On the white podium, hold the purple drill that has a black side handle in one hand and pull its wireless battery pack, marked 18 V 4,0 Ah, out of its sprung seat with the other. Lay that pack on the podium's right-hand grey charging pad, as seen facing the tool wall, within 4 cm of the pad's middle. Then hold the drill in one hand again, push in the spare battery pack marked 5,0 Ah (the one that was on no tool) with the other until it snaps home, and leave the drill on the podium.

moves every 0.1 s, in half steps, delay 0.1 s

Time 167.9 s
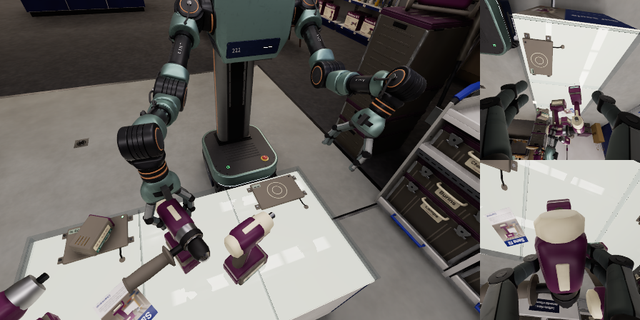C545 R463637332513598484577500563047t500471645i512535647m488536646e450596420 L582620381457589486538504408099t500559645i512443647m488443646e587595461

R500496506t500507499i500493499m500496500
R498496507t500499500i500501500m500501500
Rt500498500i500502500m500502500
Rt500497500i500503500m500503500
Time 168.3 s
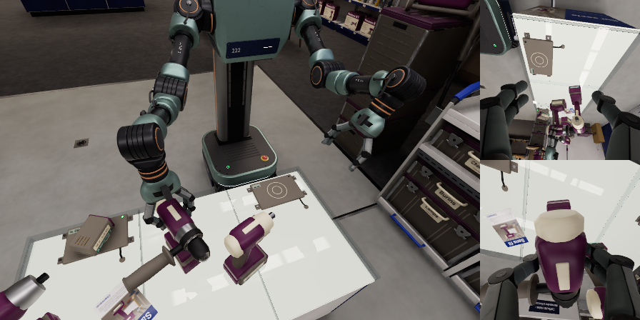C545 R462636333512598485577500563052t500469645i512537648m488538646e450595420 L582620381457589486538504408099t500559645i512443647m488443646e587595461

Rt500496500i500504500m500504500
Rt500485500i500511499m500511500
Rt500478500i500518499m500519500 L501498502
Rt500479500
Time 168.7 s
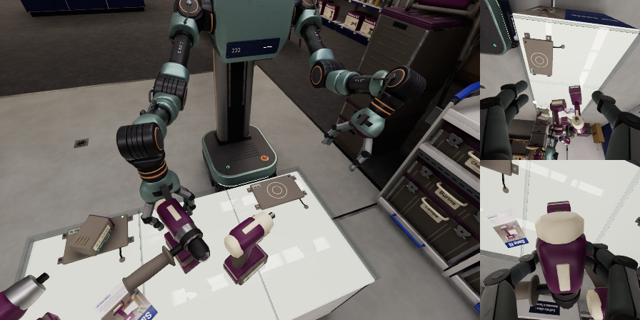C545 R462636333512598485578500563074t500456646i512546647m488547646e450595420 L582620381457589486538504408099t500559645i512443647m488443646e587595461

Rm500509500
Rm500502500
hold
hold
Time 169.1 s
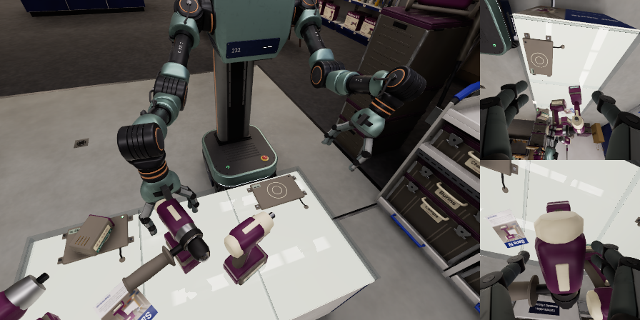C545 R462636333512598485578500563096t500443646i512556647m488556646e451595420 L582620381457589486538504408099t500559645i512443647m488443646e587595461

hold
R500494504
R499482503
R499462503t500498500i500502500m500502500
R500436504
R497416508t500497500i500502500
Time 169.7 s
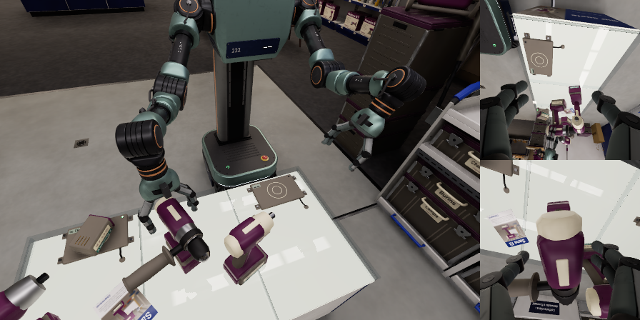C545 R462633333512598485578500563097t500443646i512556647m488556646e450594419 L582620381457589486538504408099t500559645i512443647m488443646e587595461

R494402511t500494500i500506500m500506500
R491400516
R491416516
R492440512
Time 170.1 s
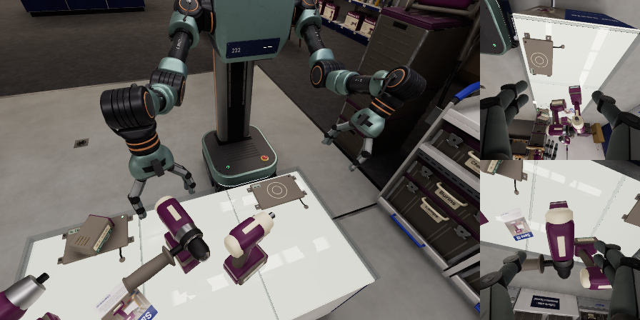C545 R461615335512598485578500563107t500437646i512561647m488562647e450589417 L582620381457589486538504408099t500559645i512443647m488443646e587595461

R496468506
R500488504
hold
hold
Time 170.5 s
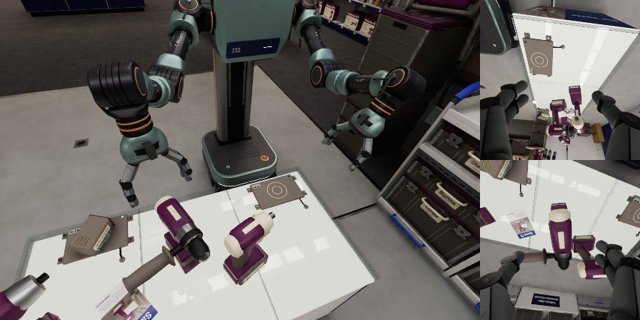C545 R460608336512598485578500563110t500436646i512563647m488563647e449586416 L582620381457589486538504408099t500559645i512443647m488443646e587595461

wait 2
R503498501
R504498499
R504498499
hold
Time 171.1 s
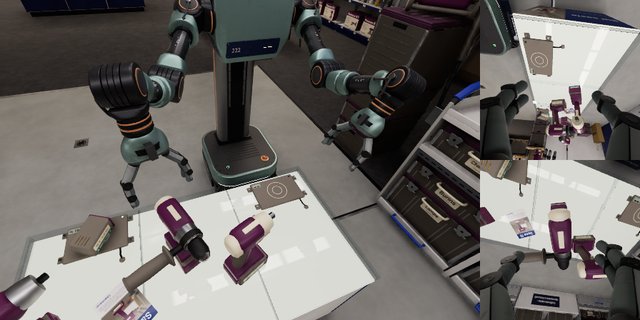C545 R460608335512598485578500563110t500436646i512563647m488563647e450585416 L582620381457589486538504408099t500559645i512443647m488443646e587595461

hold
hold
hold
hold
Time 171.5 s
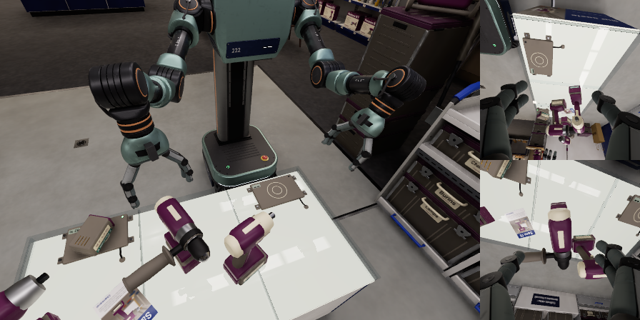C545 R460608335512598485578500563110t500436646i512563647m488563647e450585416 L582620381457589486538504408099t500559645i512443647m488443646e587595461

hold
hold
hold
hold
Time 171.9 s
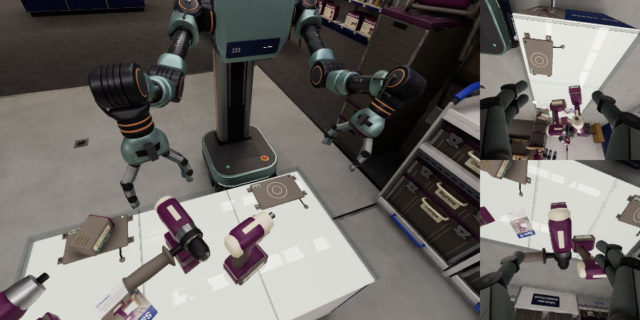C545 R460608335512598485578500563110t500436646i512563647m488563647e450585416 L582620381457589486538504408099t500559645i512443647m488443646e587595461

done
